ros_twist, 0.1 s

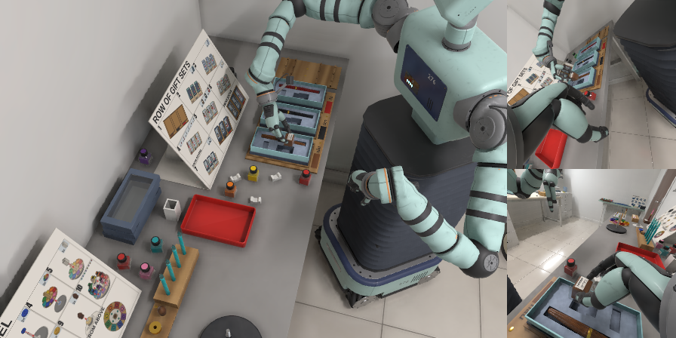R 435 -121 95, -47 33 -82, 58 82 0, 17, tips 14 19 104, 14 59 105, 5 38 53. L 360 177 148, 0 0 -100, -9 100 0, 23, tips 13 -14 104, 13 -64 105, 6 -37 62. Base. Camera 848 718 1142, -21 -57 -79, -94 35 0

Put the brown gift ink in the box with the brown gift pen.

right_twist: {linear: {x: 0.000, y: 0.000, z: 0.000}, angular: {x: 0.00, y: 0.00, z: 0.00}}
right_gripper: {position: 0.001}
right_thumb: {thumb_x: -0.014, thumb_y: -0.001, thumb_z: 0.001}
right_index: {index_x: 0.000, index_y: 0.000, index_z: 0.000}
right_middle: {middle_x: 0.000, middle_y: 0.000, middle_z: 0.000}
left_twist: {linear: {x: 0.000, y: 0.000, z: 0.000}, angular: {x: 0.00, y: 0.00, z: 0.00}}
left_gripper: {position: 0.023}
left_thumb: {thumb_x: 0.000, thumb_y: 0.000, thumb_z: 0.000}
left_index: {index_x: 0.000, index_y: 0.000, index_z: 0.000}
left_middle: {middle_x: 0.000, middle_y: 0.000, middle_z: 0.000}
cmd_vel: {linear: {x: 0.000, y: 0.000}, angular: {z: 0.00}}
